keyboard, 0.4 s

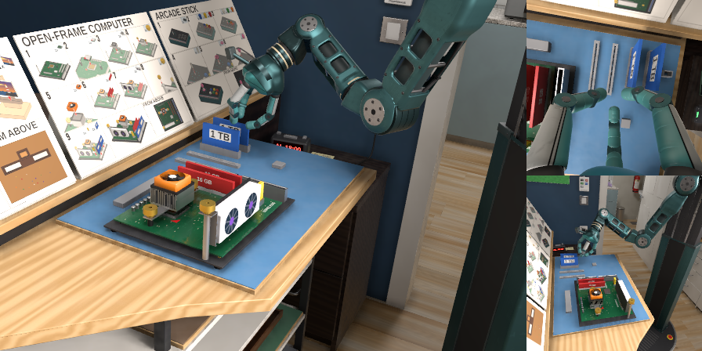R -16 432 1261, -37 91 17, 71 16 69, 27, tips 0 -22 152, 18 11 152, -19 11 153. Base. Camera 563, 3 41 91, 100 -7 0

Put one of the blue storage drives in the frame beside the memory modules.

> a17 f11 w84 i6 q13 j1 x1
